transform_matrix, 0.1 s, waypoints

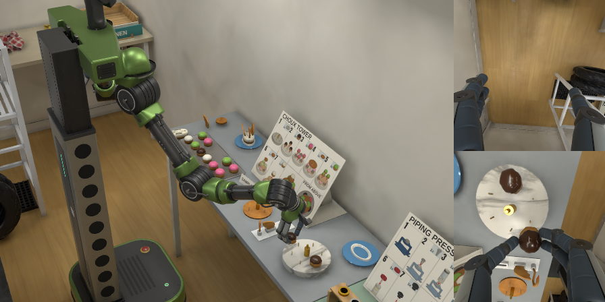R 411 -720 109, 0 0 -100, -98 -19 0, 32, tips 0 -26 145, 12 23 146, -12 25 147. L 181 759 57, 0 0 -100, -100 0 0, 126, tips 0 75 145, 12 -74 147, -12 -74 147. Base. Camera -483 -1918 1444, 39 73 -55, 88 -48 -1
right matrix: 0.190 -0.982 0.002 0.411 -0.982 -0.190 0.003 -0.720 -0.003 -0.003 -1.000 0.109; gripper: 0.032; thumb: 0.000 -0.026 0.145; index: 0.012 0.023 0.146; middle: -0.012 0.025 0.147
left matrix: 0.000 -1.000 -0.002 0.181 -1.000 0.000 -0.001 0.759 0.001 0.002 -1.000 0.057; gripper: 0.126; thumb: 0.000 0.075 0.145; index: 0.012 -0.074 0.147; middle: -0.012 -0.074 0.147
base: 0.000 0.000 0.000

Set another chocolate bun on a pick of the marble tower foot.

right matrix: 0.200 -0.980 0.004 0.412 -0.980 -0.200 -0.005 -0.728 0.005 -0.003 -1.000 0.089; gripper: 0.019; thumb: 0.000 -0.023 0.145; index: 0.012 0.022 0.146; middle: -0.012 0.023 0.146
left matrix: 0.000 -1.000 -0.001 0.181 -1.000 0.000 -0.001 0.759 0.001 0.001 -1.000 0.057
